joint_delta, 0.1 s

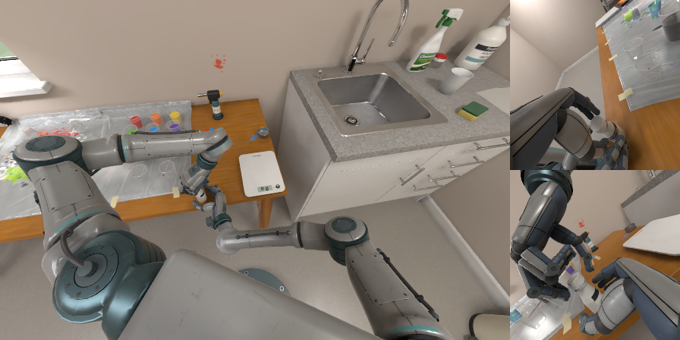R joints 58 -10 59 84 -53 70 -5, 338 338 812, 6 97 -24, 100 -7 -1, 58, tips 15 11 122, 21 84 123, 4 84 123, -12 84 120, -28 86 105. L joints 91 74 70 119 31 141 -46, 342 345 858, -1 0 -100, 80 -60 -1, 44, tips 15 -18 122, 24 -77 123, 7 -77 123, -8 -31 76, -18 -32 68. Torso joints 810. Camera 116 26 1454, 52 21 -83, 37 -93 0

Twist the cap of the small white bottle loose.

R500500500500500500500501t500500500i500500500m500501500r500500500l500500500 L500500500500500500500499t500500500i500500500m500500500r500500501l501499503
